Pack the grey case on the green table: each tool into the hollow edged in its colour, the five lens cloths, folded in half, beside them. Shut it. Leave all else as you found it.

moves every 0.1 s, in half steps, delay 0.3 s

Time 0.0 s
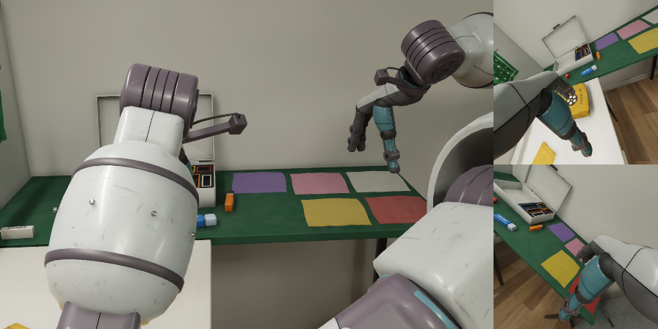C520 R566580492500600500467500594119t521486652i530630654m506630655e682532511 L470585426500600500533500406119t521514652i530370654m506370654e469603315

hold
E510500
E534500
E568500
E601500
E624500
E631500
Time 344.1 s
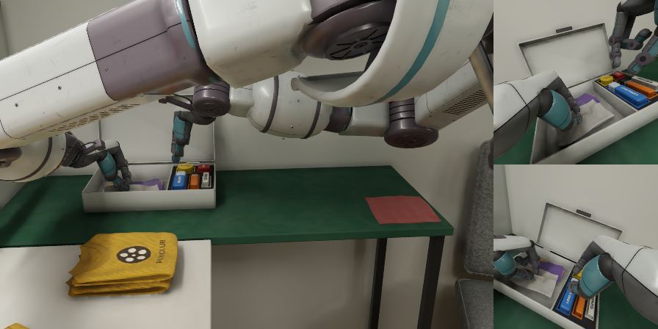C520 R455593539468594515485479597008t522538653i524578655m509554593e592566514 L420613541536590526496530405000t522454652i525433654m509445585e413536397

hold
hold
L500500500
hold
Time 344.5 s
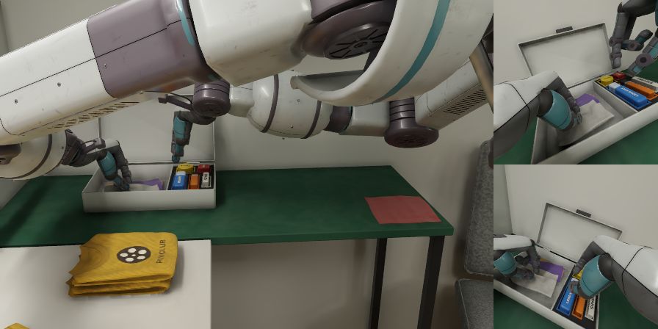C520 R456593539468594515485480597008t522538653i524578655m509554593e592566514 L420614541536590526496529404000t522454652i525433654m509445585e413536398

hold
L500498500498500499500
L500494500497500500500
L498490499496500499500
L498486499494500500500
L498488499494500500500
L500488500494500500500
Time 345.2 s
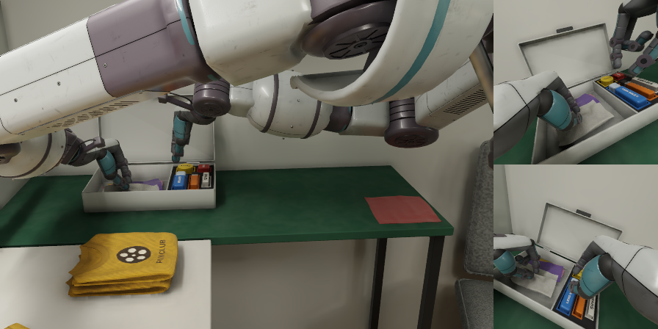C520 R456593539468594515485480597008t522538653i524578655m509554593e592566514 L420613541536590524496528404000t522454652i525433654m509445585e412535398

L500488500493500499500
L500486500493500499500
L499486502493500499500
L499488502493500499500
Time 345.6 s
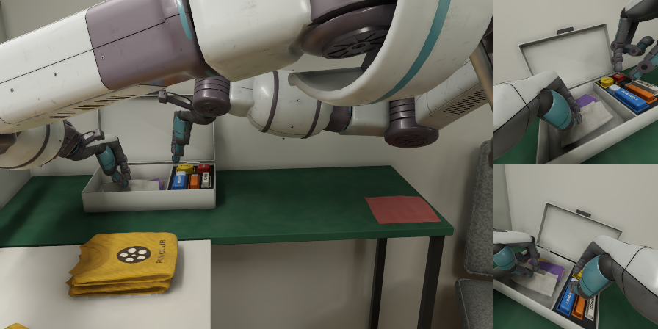C520 R456593539468594515485480597008t522538653i524578655m509554593e592566514 L420611541536591521496524403000t522454652i525433654m509445585e411531399

L499488504494500500500
L498486506494500500500
L499488504494500500500
L498486506493500499500
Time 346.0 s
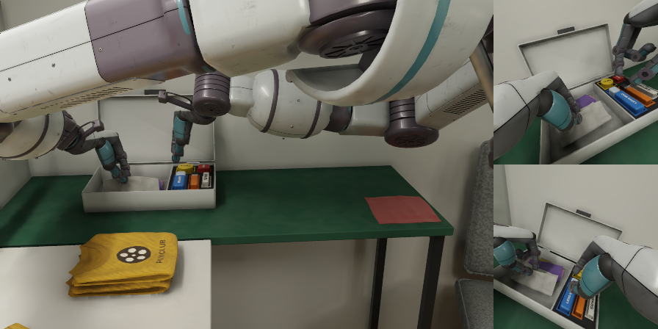C520 R456593539468594515485480597008t522538653i524578655m509554593e592566514 L420608541536592517497519402000t522454652i525433654m509445585e411528401

L499490504
L499492504496500499500
L500496500
hold
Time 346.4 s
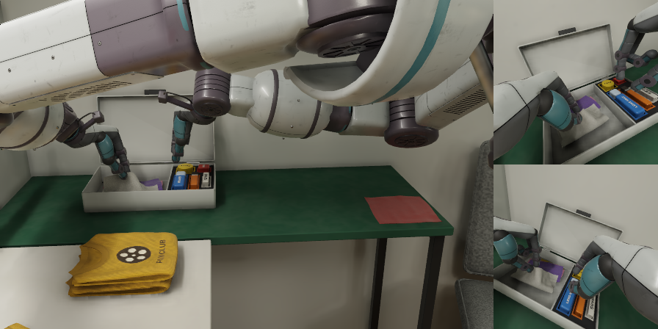C520 R456593539468594515485480597008t522538653i524578655m509554593e592566514 L420605542537592513497515401000t522454652i525433654m509445585e411526403

hold
hold
hold
hold
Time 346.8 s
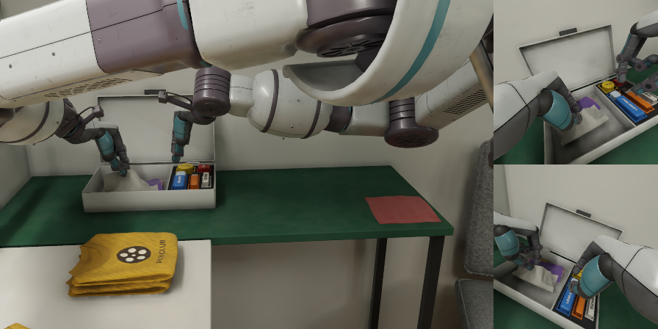C520 R456593539468594515485480597008t522538653i524578655m509554593e592566514 L420604542537592511497514401000t522454652i525433654m509445585e411525404

hold
hold
hold
hold
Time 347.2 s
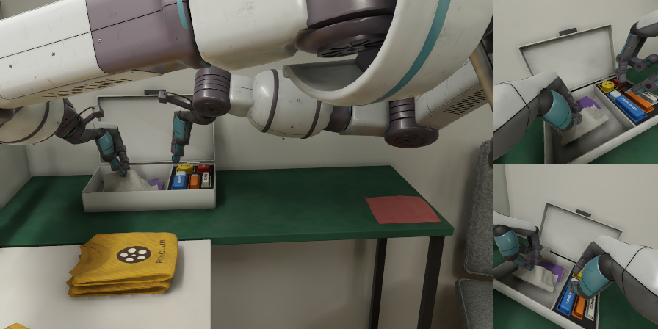C520 R456593539468594515485480597008t522538653i524578655m509554593e592566514 L420604542537592511497514401000t522454652i525433654m509445585e411525404

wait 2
L499502504499500502500
L499504507497500500500
L500504513496500502500
L500506516493500502500
L501504517493500502500
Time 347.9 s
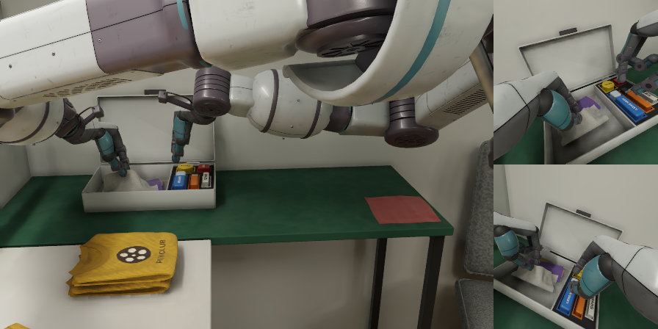C520 R456593539468594515485480597008t522538653i524578655m509554593e592566514 L420605542536592511497513401000t522454652i525433654m509445585e411525405

L500504516493500502500e505488528
L498506514493500502500
L500508516493500502500
L498508514492500504500
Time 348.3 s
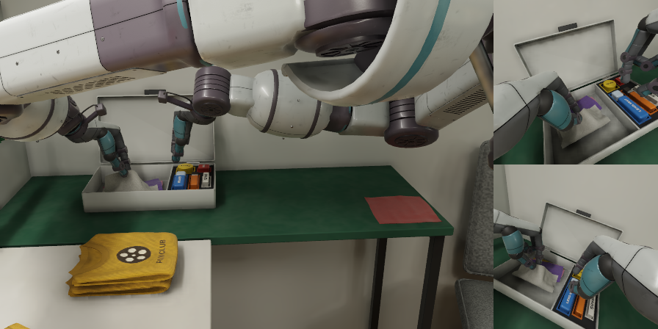C520 R456593539468594515485480597008t522538653i524578655m509554593e592566514 L420606545536593507497509400000t522454652i525433654m509445585e412524410

L500508513492500504500
L500508513493500502500
L498510512493500502500
L500510513490500502500
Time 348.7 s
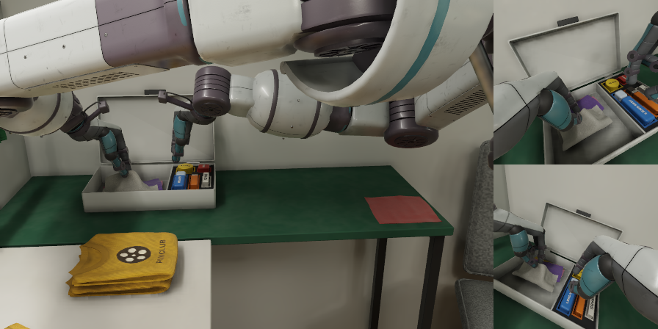C520 R456593539468594515485479597008t522538653i524578655m509554593e592566514 L419607548534594502496503400000t522454652i525433654m509445585e414523416

L500510513490500502500
L500510513490500502500
L501512511492500501500
L498512512492500501500
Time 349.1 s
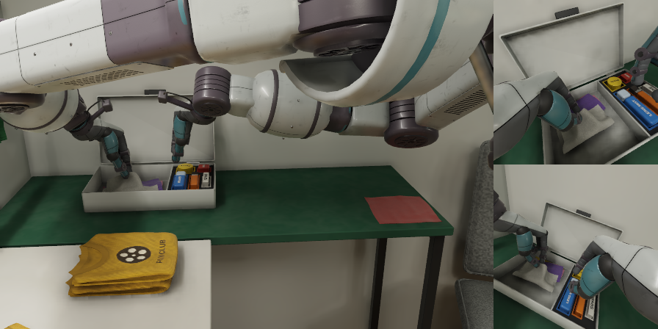C520 R456593539468594515485479597008t522538653i524578655m509554593e592566514 L419609550533594496496497400000t522454652i525433654m509445585e416523422

L499512510493500502500
L499510510493500502500
L501508508495500503500
L502504504496500502500
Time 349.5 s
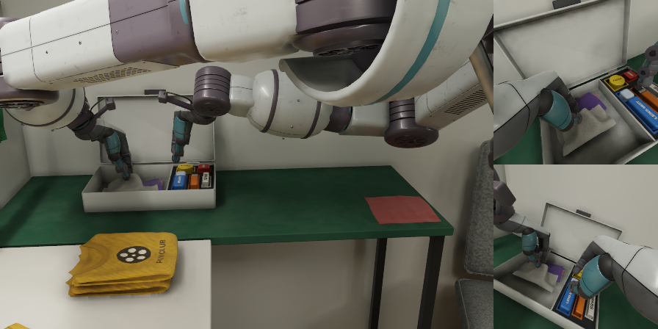C520 R456593539468594515485480597008t522538653i524578655m509554593e592566514 L419612552533594490496491400000t522454652i525433654m509445585e419523428

L500502500
hold
hold
hold
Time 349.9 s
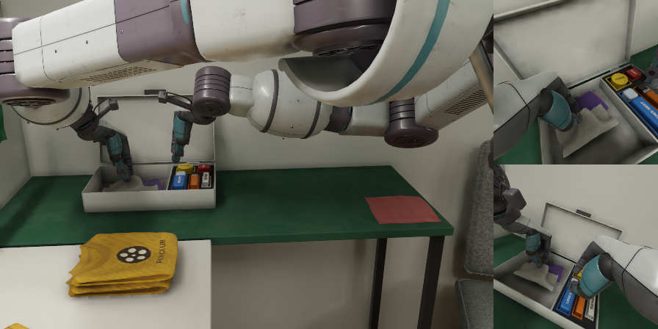C520 R456593539468594515485480597008t522538653i524578655m509554593e592566514 L419613554532594487497487401000t522454652i525433654m509445585e421523430

L499502502
L500506503498500499500
L502510504497500500500
L502512504496500499500
L500512503494500500500
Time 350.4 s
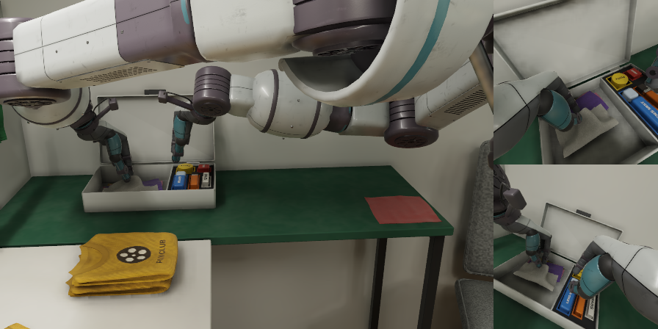C520 R456593539468594515485480597008t522538653i524578655m509554593e592566514 L419614554532594486496487401000t522454652i525433654m509445585e421524431

L500512503
L502510504497500500500
L500506503497500500500
L502504501
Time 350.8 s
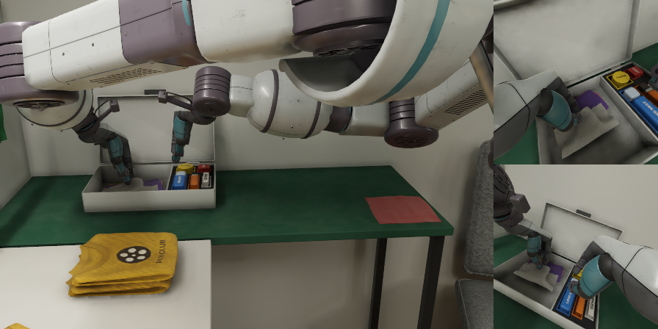C520 R456593539468594515485480597008t522538653i524578655m509554593e592566514 L419616554532593484496484401000t522454652i525433654m509445585e423525434

hold
hold
hold
L497498503
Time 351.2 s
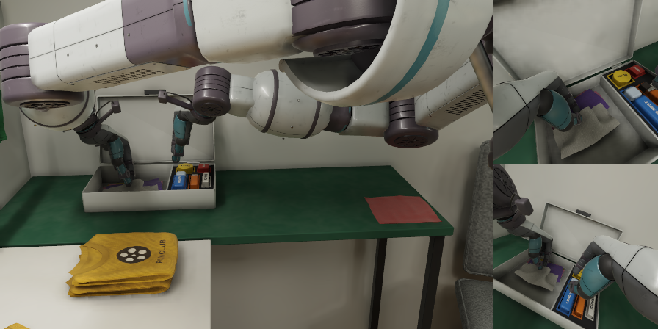C520 R456593539468594515485480597008t522538653i524578655m509554593e592566514 L420617555532593483496483402000t522454652i525433654m509445585e424525435

L498498506t500501500i500498500m500501502
L499498507t499505501i499493501m499501505
L502498507t499507501i498490501m499500507
L502498507m500500506
L499498507m500500503
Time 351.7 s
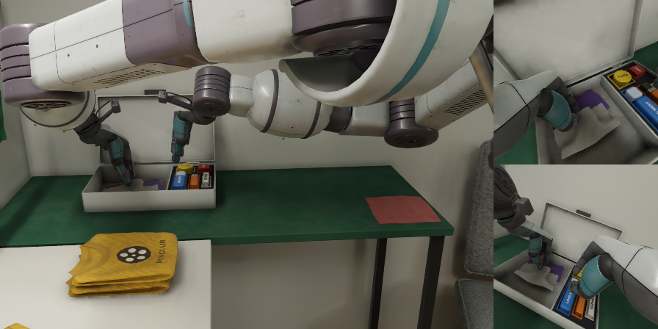C520 R456593539468594515485480597008t522538653i524578655m509554593e592566514 L419617555532593483497483402000t522455652i525431654m509446587e425526436

L499498507t500502500i500498500
L499496507
L499490504503500500500m500499501e496490502
L496484502504500501500
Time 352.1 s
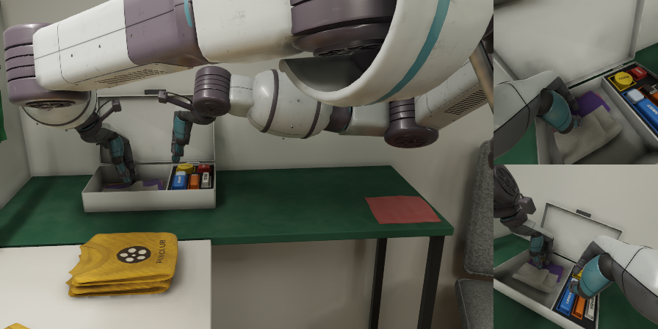C520 R456593539468594515485480597008t522538653i524578655m509554593e592566514 L419616557532593483496483402006t521461653i523423655m509446592e426526438

L494478498507500501500
L495476496508500499500
L494476495508500499500
L491478492510500501500
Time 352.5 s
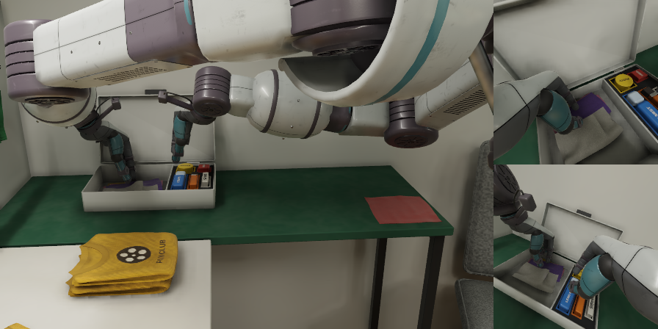C520 R456593539468594515485480597008t522538653i524578655m509554593e592566514 L419614558532594485497486401007t521462653i524422655m508445593e424524436

L488482490510500501500
L484486484511500499500
L484488484511500499500
L483488483513500500500
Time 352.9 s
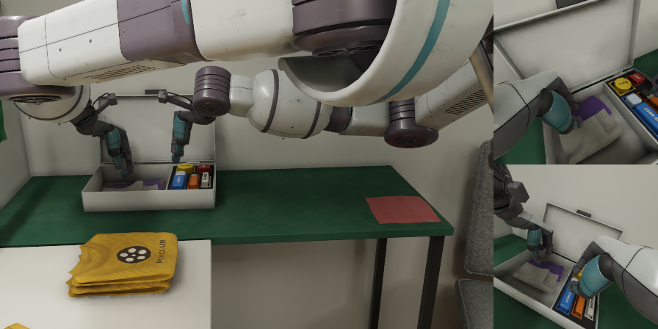C520 R456593539468594515485480597008t522538653i524578655m509554593e592566514 L417609557531595491497492400007t521462653i524422655m508445593e420522430

L484486484512500502500
L483486483510500501500
L486486486510500501500
L488492487508500499500e488498474
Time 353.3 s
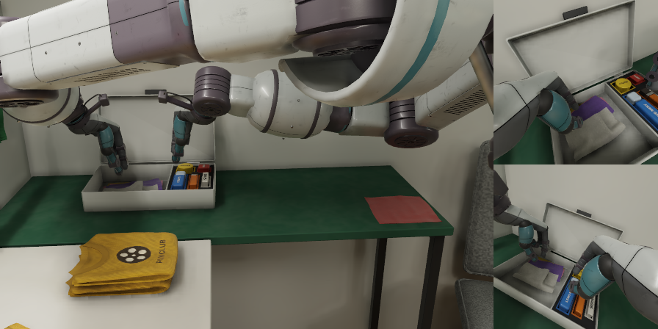C520 R456593539468594515485480597008t522538653i524578655m509554593e592566514 L414607554531595499496500400008t521462653i524422655m508445593e417523422

L492494494506500500500e493496486
hold
hold
hold
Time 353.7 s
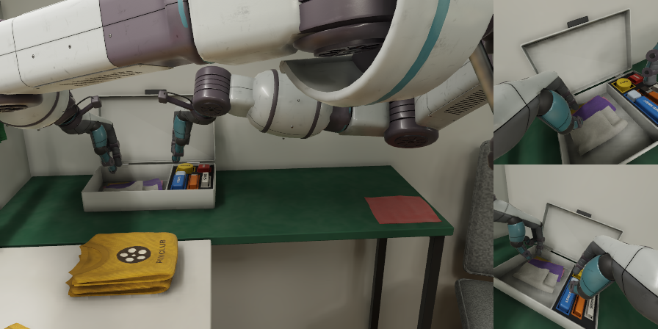C520 R456593539468594515485480597008t522538653i524578655m509554593e592567514 L411604551530595505497507400008t521462653i524422655m508445593e414522417

L501502498
hold
R506500500t500496500i499504500 L503496497t500503500i499497499
R514500499t500492500i499508500 L508488494t500507500i499493499
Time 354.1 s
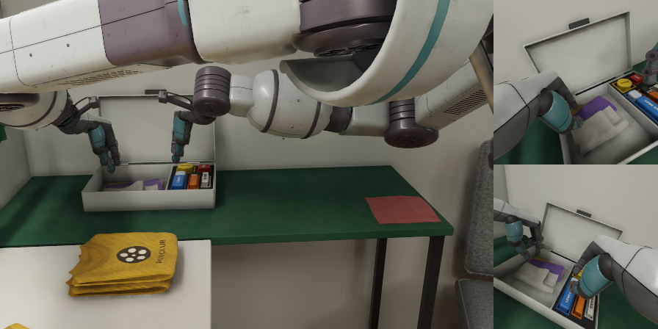C520 R456593539468594515485480597008t522538653i524578655m509554593e592566514 L411604551530595505496507400008t521462653i524422655m508445593e414522417

R527500499t500491500i499509500 L519478487502498501500t500509500i499491500
R541498498498500499500i499506500e538498508 L527468481
R554500498e551498511 L541466477502498501500
R564498496496500499500e559502510 L558466478502498501500
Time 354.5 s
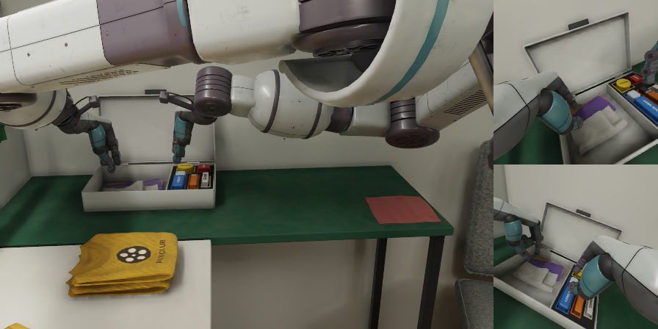C520 R457593538468594515485480597016t521533653i523583655m509554593e594567514 L412603550530595506497507400014t521466653i523418654m508445593e413520414

R575504495494500498500e567506507 L576478478
R582500499494500498500e576504506 L586484481
R585498498e580500504 L592488483499500502500
R588500495495502496500e581500503 L595496483
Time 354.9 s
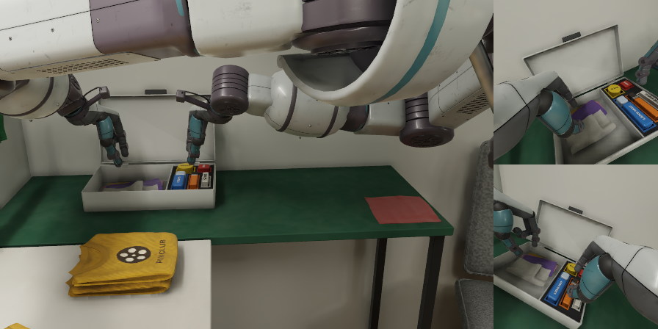C520 R471593537469594513485482597022t521529653i522587655m509554593e606567516 L424596545529596507498508400021t521471653i523413655m508445593e409513407

R586500494494502498500e580496502 L595496486
R585500495494500498500e581494500 L595498486
R586500497495500496500e582492499 L595498486497500500500
R586500497495500496500e582490496 L595496486
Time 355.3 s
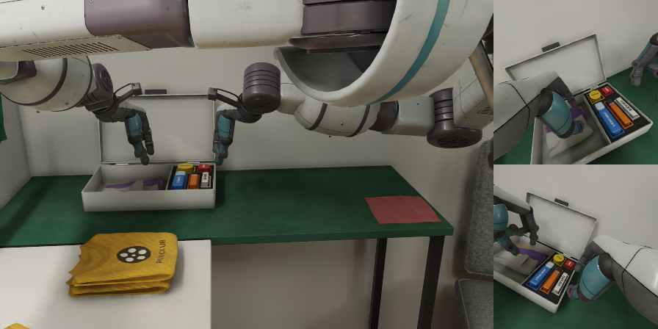C520 R489593537470595510485485598022t521529653i522587655m509554593e623567517 L443594542527596507499508400021t521471653i523413655m508445593e408506407

R586500497494502498500e582486493 L595496486
R585500495494502498500e583484491 L597498485
R585500495e584480490 L597498485497498500500
R586502494494500498500e587478487 L595498486
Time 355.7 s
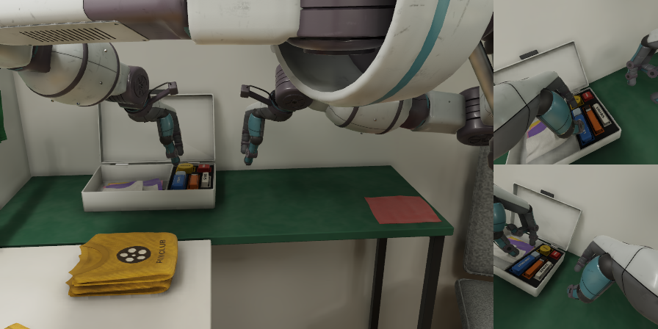C520 R507593536471596507485488598022t521529653i522587655m509554593e640565516 L463594539527596506499507400021t521471653i523413655m508445593e409502410

R586500497494500498500e587474484 L597496487
R586500497494500498500e586470481 L597498487499500502500
R586502494e585466480 L595498486
R587506492494502498500e587462477 L595500486
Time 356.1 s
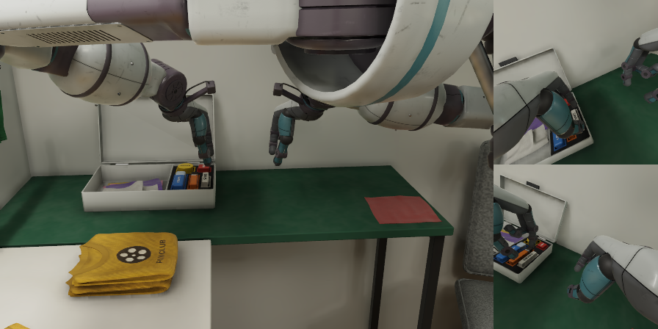C520 R525593535473596504486492599022t521529653i522587655m509554593e658561513 L483593536527596506500506400021t521471653i523413655m508445593e411505414

R586508494 L595502486
R586508494 L594504488498500499500
R586514488497500500500 L594512488497498500500
R584514490 L597514487e531534550
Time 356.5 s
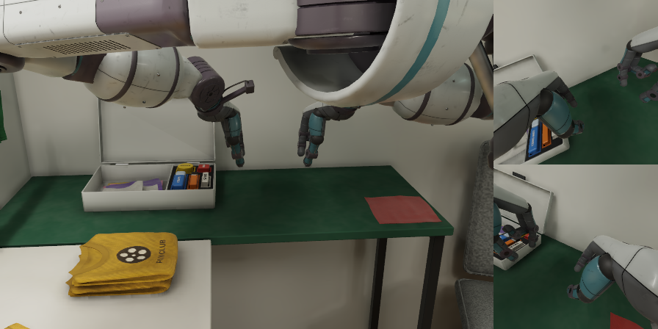C520 R540594533474596502486494599022t521529653i522587655m509554593e677553508 L500593534526597505500506400021t521471653i523413655m508445593e414511421

R586514491497502500500 L596514489498498499500e534532552
R586516491 L594516488e537532552
R586516488497502500500 L591518488
R584514490 L593514489497500500500
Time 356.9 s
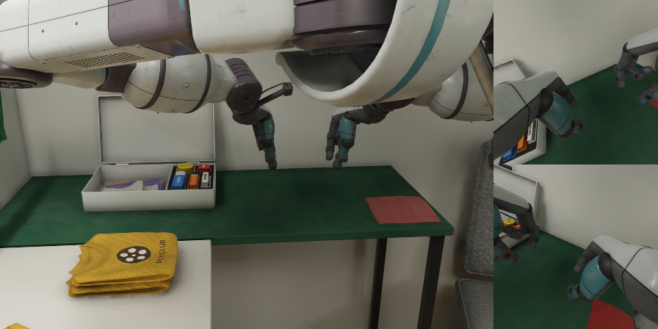C520 R558596531473596501487495599022t521529653i522587655m509555593e695543500 L520595531526597504501504400021t521471653i523413655m508445593e420518431

R584516490497502500500 L594516488
R584516490 L594516488498498499500e552536554
R584514490497500500500 L594518488498498499500e554534553
R586514488497500500500 L593516489e559534555
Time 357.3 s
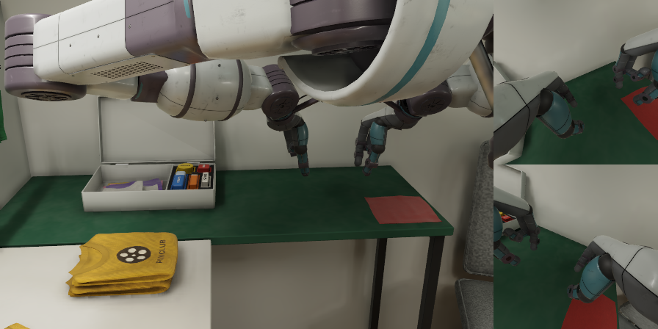C520 R578600529473596500488497599022t521529653i522587655m509554593e710529491 L541599529526596503502502400021t521471653i523413655m508445593e429526442

R584518490497502500500 L593518489498500499500e561538551
R584524490497502500500 L593522489498498499500e567540548
R576530491497502500500 L586528491497498500500e566540543
R565540494497502500500 L575538492497498500500e561542533
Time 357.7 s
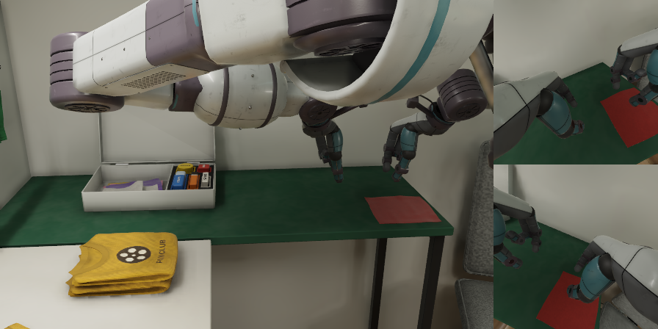C520 R593603527473596498488498599022t521529653i522587655m509554593e720510482 L558602527527596502503501400021t521471653i523413655m508445593e441533453

R545550496497502500500 L554550495e549542520
R525550498 L531552500498498499500e533538507
R510542498498502499500 L514544502498498499500e520528501
R506534500 L507536501
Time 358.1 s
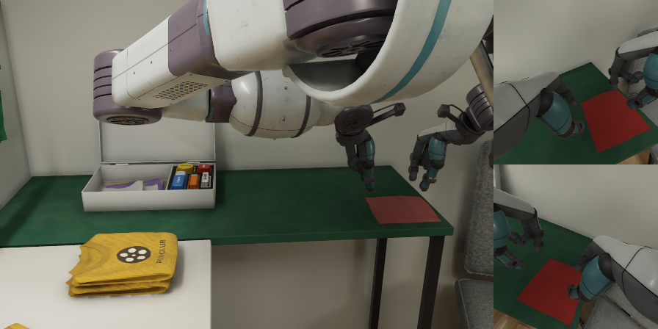C520 R608610525473596497490500599022t521529653i522587655m509554593e723500478 L575609525527596500504499400021t521471653i523413655m508445593e454542460

R503522500 L504524501
hold
hold
hold
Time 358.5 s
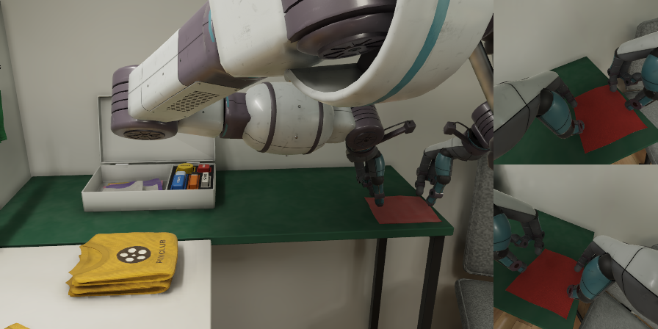C520 R610619525473596496491501600022t521529653i522587655m509555593e722504479 L579618525528596500505498400021t521471653i523413655m508445593e457547460

hold
R500502500 L500502500
R500504500 L500504500
R500506500 L503506500
R500508500 L503508500
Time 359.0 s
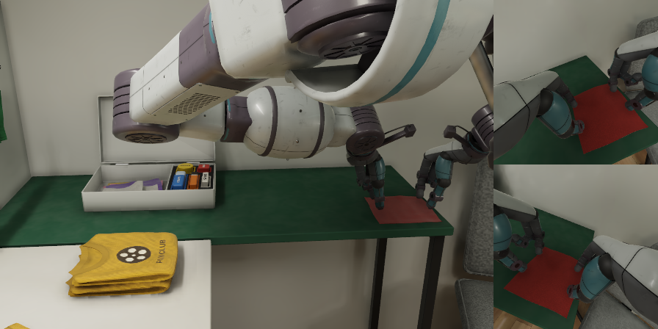C520 R610619525473596496491501600022t521529653i522587655m509555593e722504479 L579618525528596500505498400021t521471653i523413655m508445593e457547460

R500510500 L503510500
R498510499 L502510501
R498508499 L502508501
R498508499 L502508501
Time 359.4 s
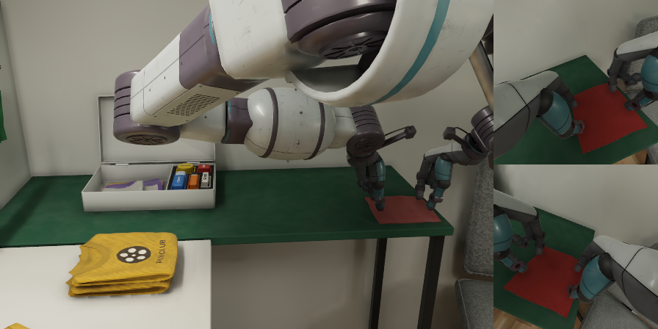C520 R610621525473596496491501600022t521529653i522587655m509554593e722506479 L579620525528596500505498400021t521471653i523413655m508445593e457548460

R500508500 L502508501
R500506500
L500502500
hold
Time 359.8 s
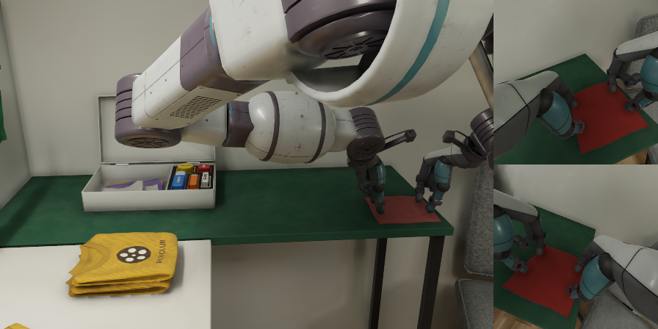C520 R610622524473596496491501600022t521529653i522587655m509554593e722507479 L579622525528596500505498400021t521471653i523413655m508445593e458549460

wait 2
Li499499500
R500504500 L500502500
L500504500
hold
L500504500500498500500
hold
L500504500500500500500i499498500
Ri499501500
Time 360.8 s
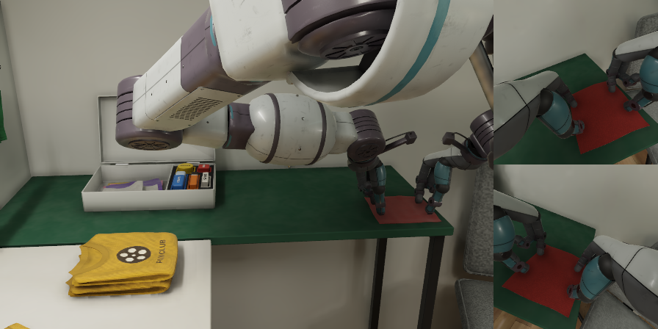C520 R610622525473596497491501600022t521529653i522587655m509554593e722507479 L580622525528596500505499400022t521471653i522413655m509445593e458550459

Rt500501500i500499500 Lt500499500i500501500
Rt500505500i500495500 Lt500495500i500504500
Rt500508500i501492500 Lt500492500
Rt500501500i500498500 Lt500496500i500505500
R500506497499500502500t500504500i501494499m500500498 Lt501497500i501506500
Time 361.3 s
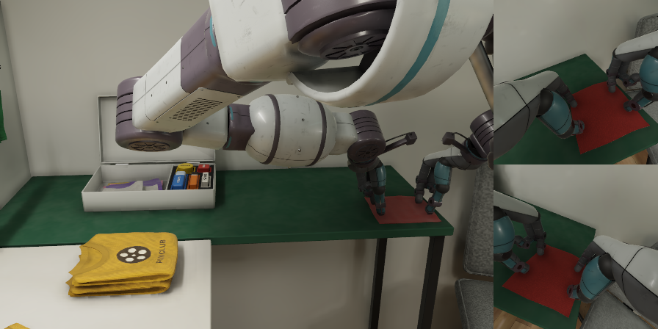C520 R610622525473596497491501600022t521529653i522587655m509554593e722507479 L580622525528596501505499400021t521471653i522413655m509445593e458550459

R500506497t500507499i501490498m500499496 Lt500497500i501506500
Li501507499
Rm500500496 Lt500501500i500505499
Rt500506498i500496499m500500496 Lt501497499i501507498m500501498
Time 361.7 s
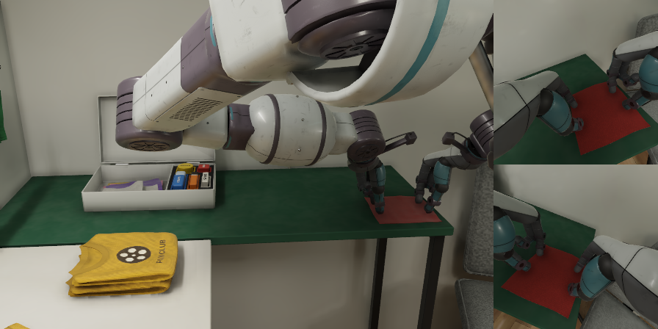C520 R610622525473596497491501600015t521534653i523584655m509555592e722507479 L579622526528596501505499400014t521465653i523415655m509445593e458550459

Rm500500496 Lt500494499i501510498m500501496
Rt500505499i500498500m500500496
Ri500499500m500500496 Lt500494499m500500496
Rt500503500i500499500m500500496 Lt500495499i500503500m500500496
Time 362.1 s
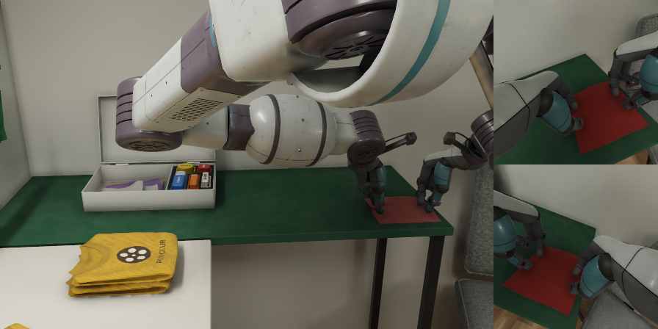C520 R610623524473596496491502600004t522539652i524574653m509554586e722507479 L580622525528596501505499400008t521463653i524422654m509446592e458550459

Rt500503500i500498500m500500496 Lt500504501i499494502m500500503
Rt500504500m500501497 Lt500506502m500501504
Ri500498500 Lt499507502
Rt500496501i499506502m500500513 Lt499506502i499496501m500499502
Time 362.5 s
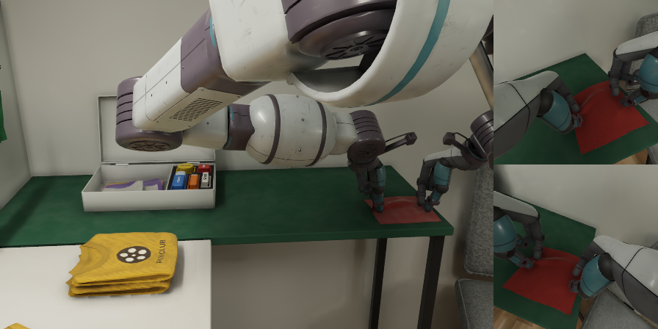C520 R610623524473596496491501600002t522541652i524573653m509554581e722507479 L580622525528596500505499400000t522456652i524429653m509446587e458550459

R500500500500500500500t500495501 L500500500t499505501
Li499497500
Rt500495501 L500502500i500499500
Ri500503500
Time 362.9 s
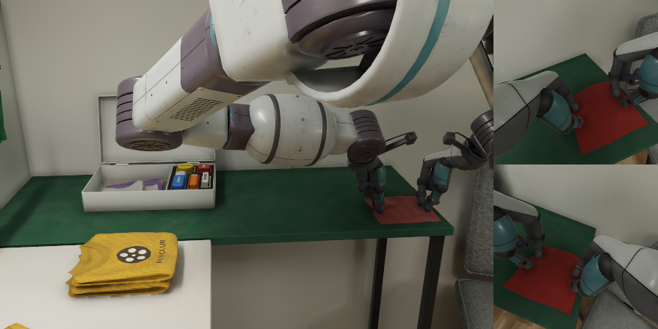C520 R610622524473596496491502600003t522541653i524575654m509554590e722507479 L580622525528596500505499400007t521462654i523422655m509446592e458550459

R500502500 Li500501500
Rt499498501i499503500
R500500500t499494501i499504500 L501500498t500506500i500497500
R500498500t499493500 L501498496t500507500
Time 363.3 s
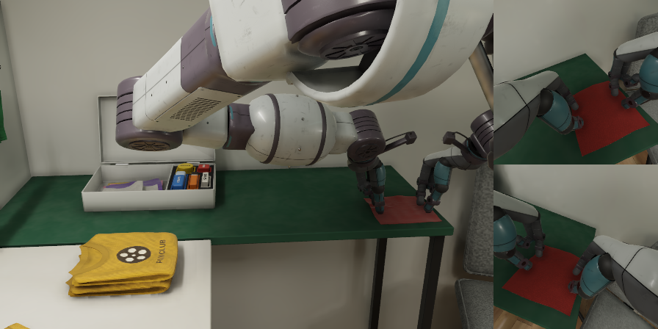C520 R610622524473596496491501600008t522538653i524578655m509554593e722507479 L580622525528596500505499400009t521463654i523422655m509446593e458550459

R498498499 L502496491
R498498496 L500496487t500500499
R498500496t501501500 L501500490t500497500
R500504497t501503500 L500506494t500497500
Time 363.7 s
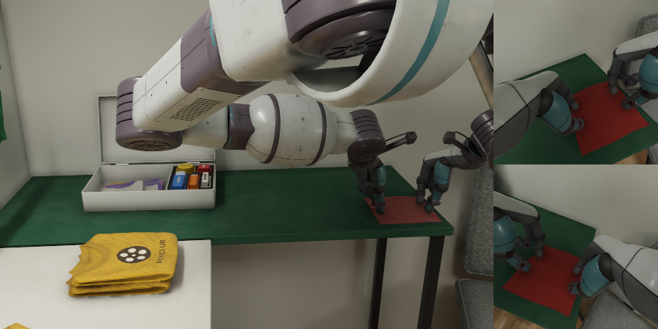C520 R610622524473596496491502600016t521532653i523582655m509554593e722507479 L580622525528596500505499400017t521469654i523419655m509446593e458550459

R500506500 L501508498t500498500
R500508503t500502500 L500508500
Li499499500
hold
